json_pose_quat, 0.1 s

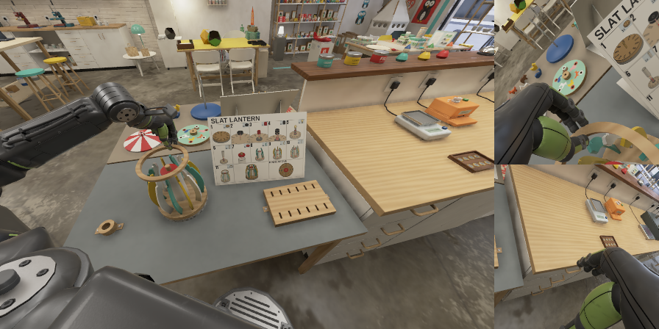R 350 -340 1198, 1 0 -100, 97 -25 1, 96, tips 15 -12 123, 21 106 124, 4 106 125, -13 107 122, -28 104 102. L 450 408 1052, 0 0 -100, -97 -25 0, 7, tips 14 -33 125, 24 -55 126, 5 -56 125, -10 -42 56, -22 -41 51. Base. Head 17 46. Camera 98 24 1412, 67 21 -72, 30 -96 0
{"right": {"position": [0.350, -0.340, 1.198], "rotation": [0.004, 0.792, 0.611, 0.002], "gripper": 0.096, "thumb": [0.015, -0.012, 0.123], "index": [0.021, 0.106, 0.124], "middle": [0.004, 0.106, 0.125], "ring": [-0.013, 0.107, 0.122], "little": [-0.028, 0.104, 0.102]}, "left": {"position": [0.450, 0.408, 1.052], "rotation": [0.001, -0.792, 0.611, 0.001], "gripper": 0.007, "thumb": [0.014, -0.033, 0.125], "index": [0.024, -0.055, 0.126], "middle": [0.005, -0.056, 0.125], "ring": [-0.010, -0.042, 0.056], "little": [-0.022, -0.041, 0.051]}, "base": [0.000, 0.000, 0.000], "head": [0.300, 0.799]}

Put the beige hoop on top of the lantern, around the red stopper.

{"right": {"position": [0.350, -0.340, 1.197]}, "left": {"position": [0.453, 0.408, 1.042], "rotation": [-0.001, -0.798, 0.603, 0.008], "gripper": 0.000, "thumb": [0.018, -0.056, 0.116], "index": [0.021, -0.044, 0.121], "middle": [0.005, -0.046, 0.121], "little": [-0.021, -0.041, 0.052]}, "head": [0.298, 0.799]}
